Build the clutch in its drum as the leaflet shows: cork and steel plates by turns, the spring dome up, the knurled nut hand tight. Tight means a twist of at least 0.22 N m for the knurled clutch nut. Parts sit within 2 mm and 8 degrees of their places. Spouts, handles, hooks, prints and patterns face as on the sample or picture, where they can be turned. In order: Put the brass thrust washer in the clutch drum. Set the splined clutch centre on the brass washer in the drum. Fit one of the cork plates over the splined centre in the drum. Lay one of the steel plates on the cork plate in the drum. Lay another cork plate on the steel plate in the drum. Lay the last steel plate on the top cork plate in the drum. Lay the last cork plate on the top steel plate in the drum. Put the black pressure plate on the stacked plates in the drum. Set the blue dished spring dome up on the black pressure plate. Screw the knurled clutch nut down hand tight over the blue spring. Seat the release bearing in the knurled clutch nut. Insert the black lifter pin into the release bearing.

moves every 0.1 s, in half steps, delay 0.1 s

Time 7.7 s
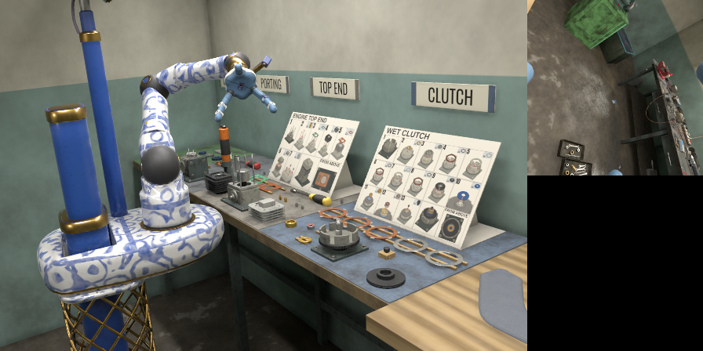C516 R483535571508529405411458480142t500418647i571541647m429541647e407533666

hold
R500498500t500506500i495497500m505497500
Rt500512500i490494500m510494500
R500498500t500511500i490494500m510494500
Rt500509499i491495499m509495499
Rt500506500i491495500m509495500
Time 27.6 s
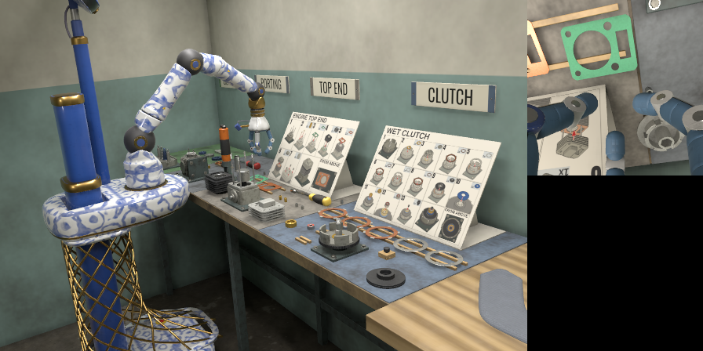C516 R487614772500600500516500599036t500474647i522513647m478513647e433520725

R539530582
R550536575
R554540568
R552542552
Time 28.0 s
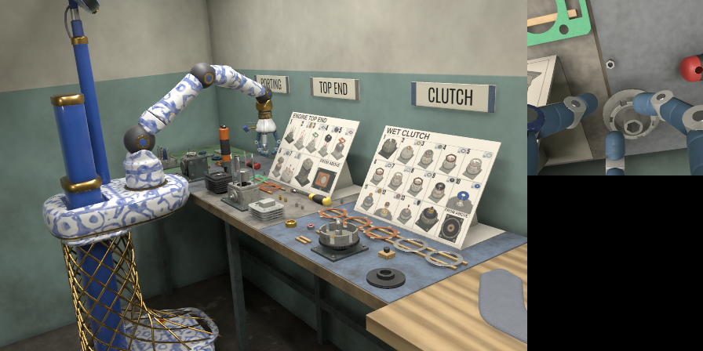C516 R495621790499600500516500599036t500474647i522513647m478513647e442537737

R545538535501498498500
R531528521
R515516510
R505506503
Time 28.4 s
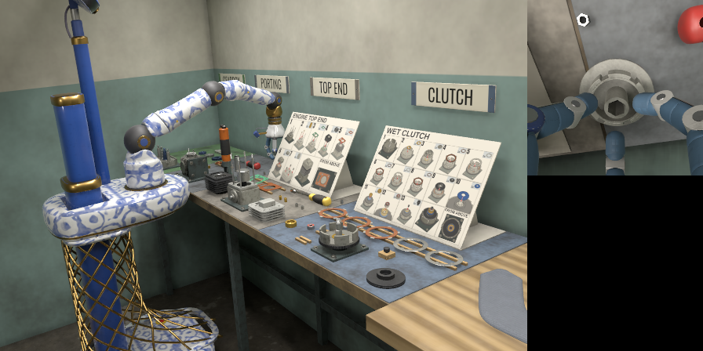C516 R503628797499600500516500599036t500474647i522513647m478513647e445550743

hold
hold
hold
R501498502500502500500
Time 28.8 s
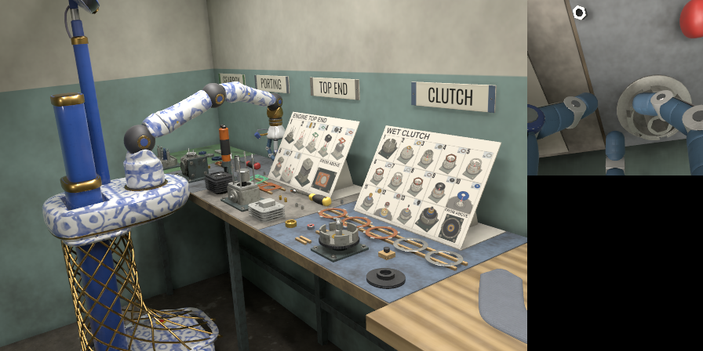C516 R504629797500600500516500599036t500474647i522513647m478513647e445550743

R501498504500506500500
R500500508501514498500
R502500514503522497500
R501498520503530497500
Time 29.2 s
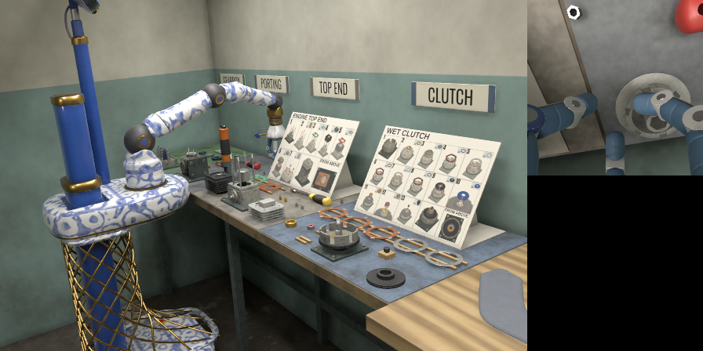C516 R504629799501600501523499597036t500474647i522513647m478513647e445550744

R503500524503536497500
R501500525503538497500
R503500524505540496500
R503500526505538496500
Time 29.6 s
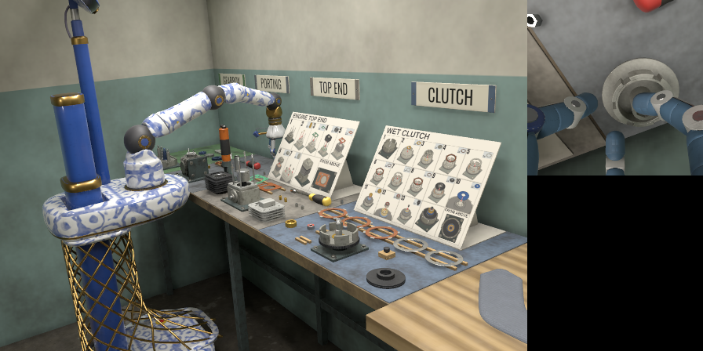C516 R504629804503600503548496588036t500474647i522513647m478513647e444553748

R501498527505536496500
R502500522503532497500
R500500516503526497500
R501498510504518499500
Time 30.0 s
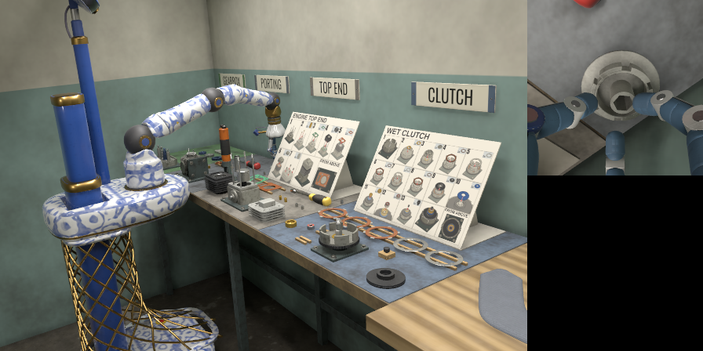C516 R505629809506600505569492572036t500474647i522513647m478513647e442555751

R499498504502508499500
R501500502
hold
R500500500500500500500
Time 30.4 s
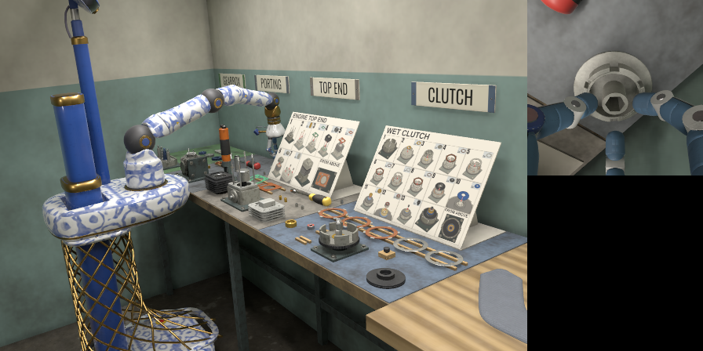C516 R505628810507600506573491568036t500474647i522513647m478513647e442556751

hold
hold
R500506500
R501512502
R501520502
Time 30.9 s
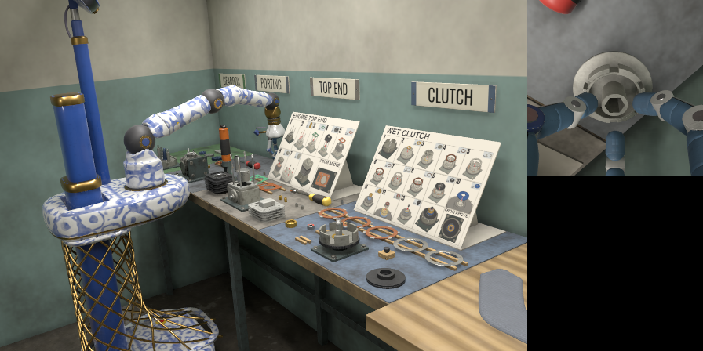C516 R505630810507600505573491568036t500474647i522513647m478513647e442557751

R500522500
R500518500
R500514500
R500508500
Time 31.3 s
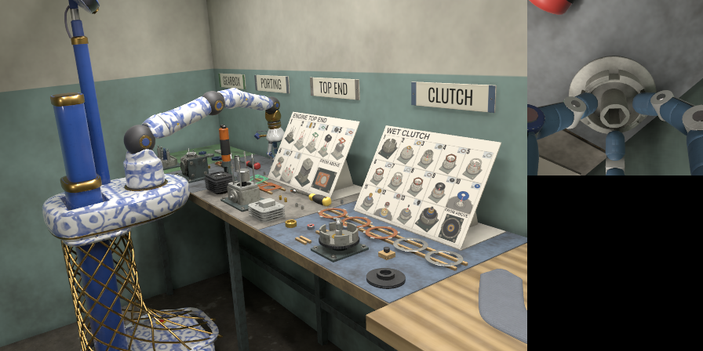C516 R505634810507600506573491568036t500475647i522513647m478513647e443558752

hold
Rt500502500i498498500m503498500
Rt500507500i493496500m508495499
Rt500501500i498499499m503498499
Rt500506498i491495496m509495496
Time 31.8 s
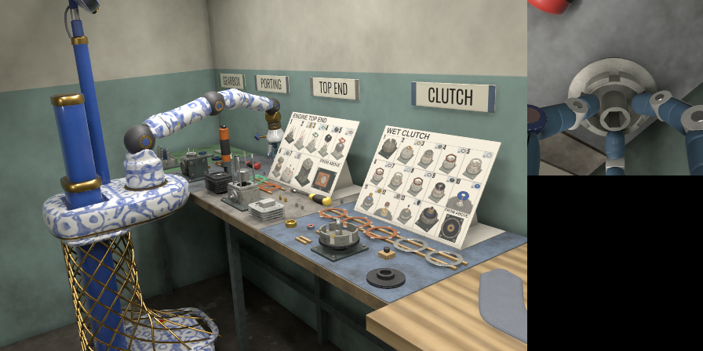C516 R505634810507600505573491568027t500479646i519511647m482511647e443558752

Rt500511495i485492492m515492492
Rt500512495i485491493m515491492
Rt500510496i488493495m512493494
Rm512493494
